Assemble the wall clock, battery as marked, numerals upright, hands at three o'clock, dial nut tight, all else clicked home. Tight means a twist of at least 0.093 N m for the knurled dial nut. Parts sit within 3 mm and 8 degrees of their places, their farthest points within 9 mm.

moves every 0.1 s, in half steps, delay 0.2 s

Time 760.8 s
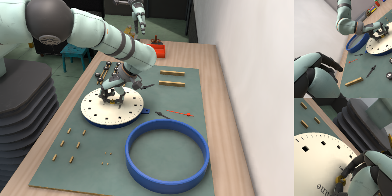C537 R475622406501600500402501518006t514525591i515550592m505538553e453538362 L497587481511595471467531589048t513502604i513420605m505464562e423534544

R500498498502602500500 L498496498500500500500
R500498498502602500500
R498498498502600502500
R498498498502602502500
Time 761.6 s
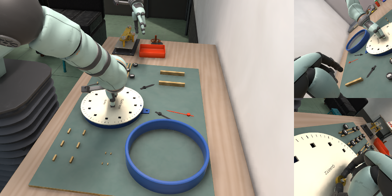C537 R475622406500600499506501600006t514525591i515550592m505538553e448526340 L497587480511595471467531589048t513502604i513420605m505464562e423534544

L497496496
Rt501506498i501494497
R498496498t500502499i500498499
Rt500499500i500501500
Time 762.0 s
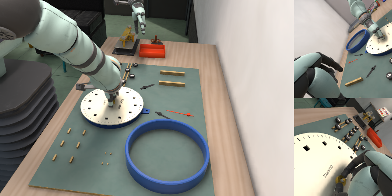C537 R475622406500600500510500599006t514525591i515550592m505538553e448525340 L497587480511595471467531589048t513502604i513420605m505464562e423534544

Rt500498500
R498494498502494500500t500498500i500502500
R498494500504456499500t500497500i500502500
R498496500504418499500t499494500i499507499m500500501e512544511
R500496498502402502500t499496500m500499505
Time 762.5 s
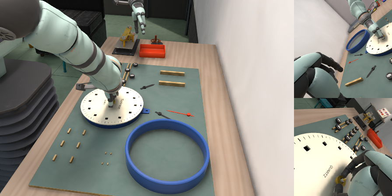C537 R475622406500600500503500600009t514523591i515552592m505538553e448528339 L497587480511595471467531589048t513502604i513420605m505464562e423534544

R498496498500396502500t500498500m500498506
R494498499500396500500m500499506
R494496501500398500500m500500505
R494496499498396498500
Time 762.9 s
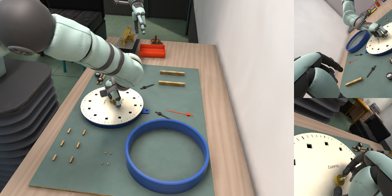C537 R476622406499600502434498575016t514519591i514559591m505536558e452536350 L498587480511595471467531589048t513502604i513420605m505464562e423534544

R494498499498396498500
R494498499498398500500m500500501
R495496497498396500500m500500501e490512576
R495496497498396498500
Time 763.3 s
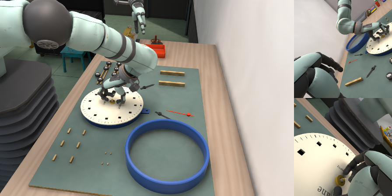C537 R475622406498600501400498507016t514519591i514559591m505537561e452540369 L497587480511595471467531589048t513502604i513420605m505464562e423534544

R495498497500396498500e489490552
R495496497500396498500e490482534
R495496497498396498500
R497498494498396498500
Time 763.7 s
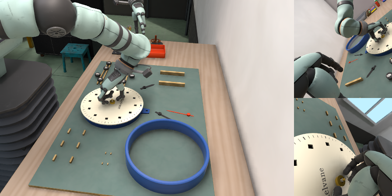C537 R475622405498600500425499434016t514519591i514559591m505537562e450537379 L497587480511595471467531589048t513502604i513420605m505464562e423534544

R497498494500398498500
R497496496500398500500
R497496496500398500500e494460497
R499496496500398498500e500470474
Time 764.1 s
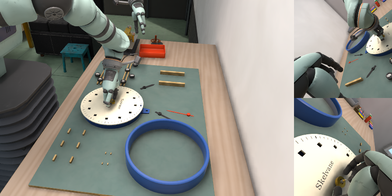C537 R475622405500600499494499400016t514519591i514559591m505537562e448527382 L497587480511595471467531589048t513502604i513420605m505464562e423534544

R500498498500406498500e505482463
R498498498500442500500
hold
hold
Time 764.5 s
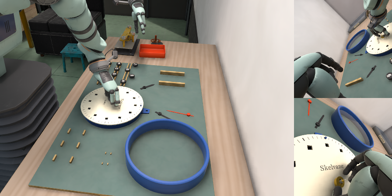C537 R475622405501600499562498421016t514519591i514559591m505537562e448522376 L497587480511595471467531589048t513502604i513420605m505464562e423534544

hold
hold
R498498500t501505500i501495500
hold
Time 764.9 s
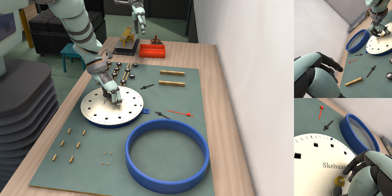C537 R475622405501600499564498423016t514519591i514559591m505537562e448522376 L497587481511595471467531589048t513502604i513420605m505464562e423534544

Rt500505500
Ri500495500
Ri500495500
R498498498t500501500i500495500
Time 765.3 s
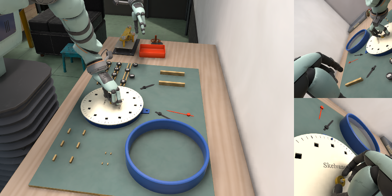C537 R475622405501600499564498423009t515524591i515555591m505537562e448522377 L497587480511595471467531589048t513502604i513420605m505464562e423534544

hold
R498498498502506500500t500500499i500498499
R498498500502544500500t500503498i501496498m500500498
R498498500500582500500t500505497i501494496m500500497
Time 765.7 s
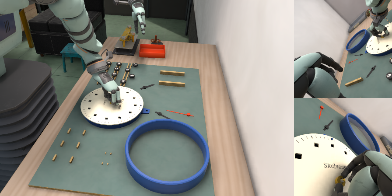C537 R475622405501600499564498423006t514525591i515551592m505537562e448522377 L497587480511595471467531589048t513502604i513420605m505464562e423534544

R496498501500600500500i501495497
R496498501500604500500t501507498i501493497m500500497
R496498501500602500500m500500497
R496498501500602500500t501506498
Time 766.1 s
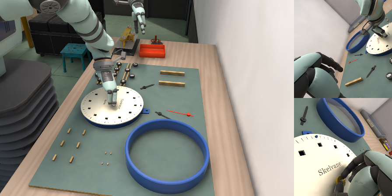C537 R475622405501600499507499400006t514525590i515551591m505537560e449531380 L497587481511595471467531589048t513502604i513420605m505464562e423534544

R496500501500602500500m500500497
R498500500502602500500
R498500500502602500500
R498500500500602500500m500500498e511544448
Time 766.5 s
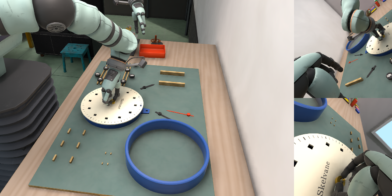C537 R475622406499600499434499425005t515526590i515551592m505537556e451541377 L497587480511595471467531589048t513502604i513420605m505464562e423534544

R500500500500602500500
R500500500500602500500
R500500498500602500500m500501499
R500500498500602500500
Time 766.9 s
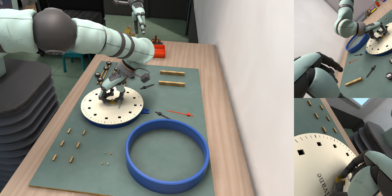C537 R475622406498600500400498494005t515526590i515551592m505537554e453548362 L497587480511595471467531589048t513502604i513420605m505464562e423534544

R500500498502602498500
R500500498502602498500
R501500496502602500500
R501500496502604500500
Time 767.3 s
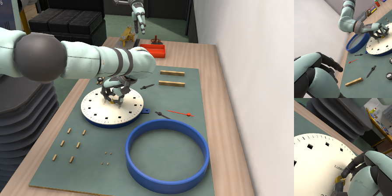C537 R475622406499600501425499566006t515525590i515551592m505538553e450551340 L497587480511595471467531589048t513502604i513420605m505464562e423534544

R501500496502602498500
R501500496502594498500e485454464
R500498498502560500500
hold
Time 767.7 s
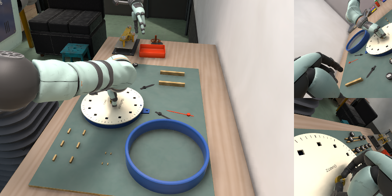C537 R476622406500600501493499600006t516526590i515551592m505538553e445546326 L497587480511595471467531589048t513502604i513420605m505464562e423534544

R498498498502502500500
hold
Rt499505499i501494497
Rt500502500i501498499
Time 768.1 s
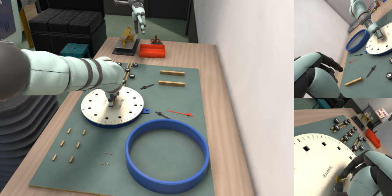C537 R476622406500600502511498599006t515525590i515551592m505538553e444544325 L497587480511595471467531589048t513502604i513420605m505464562e423534544

R498496498t500499500i500501500
Rt500498500
R498496500500496498500t500497500i500502500
R498498500498462498500t500497500i500503500e501540504
R496498499500424500500t499495501i499506500m500500501
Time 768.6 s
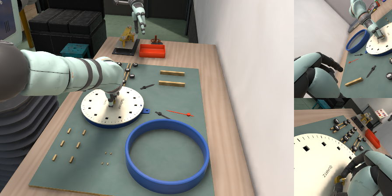C537 R476622406500600502509498600008t515524590i515552592m505538553e444544325 L497587480511595471467531589048t513502604i513420605m505464562e423534544

R494498499502404500500t499497500i499506500m500499504
R496496503502398500500m500500505
R496496503500396500500m500500505
R494496501498394498500m500500505
